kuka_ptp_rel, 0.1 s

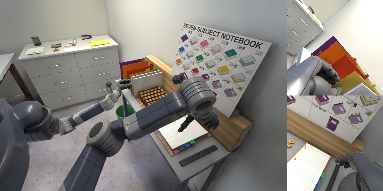R joints -38 104 58 60 -66 -98 -11, 612 -82 180, -9 20 -97, 99 -4 -10, 96, tips 15 -12 123, 21 106 124, 4 106 125, -13 107 122, -28 104 102. L joints 72 45 -70 106 -26 -59 150, 581 447 96, 100 4 0, 4 -100 0, 9, tips 14 -35 125, 21 -58 125, 4 -59 125, -13 -59 122, -27 -61 109. Torso joints 337. Base. Camera 277 -320 594, 37 71 -60, 88 -47 -1

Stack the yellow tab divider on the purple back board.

L: GRIP(0.2)
L: SET_ring({ring_x 0.0, ring_y 1.0, ring_z 0.1})
